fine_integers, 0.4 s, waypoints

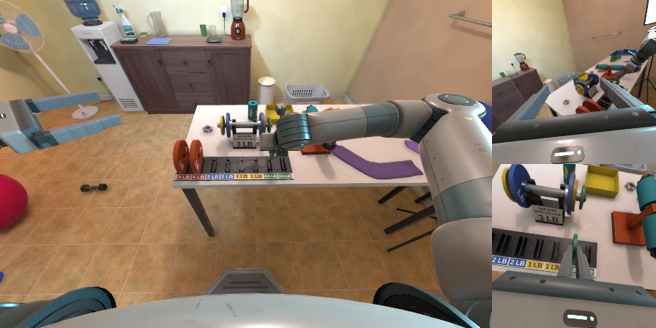R 582 -112 120, 57 0 -82, 0 -100 0, 9. L 510 357 349, 72 -67 -16, -69 -72 -6, 128. Base. Camera 131 1 578, 64 -1 -77, -1 -100 0
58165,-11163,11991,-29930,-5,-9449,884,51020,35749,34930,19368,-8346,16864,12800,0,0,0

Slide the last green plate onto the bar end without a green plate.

61404,3158,13464,-29900,-20,-9570,0,51049,35769,34906,19372,-8364,16869,12800,-5,2,1
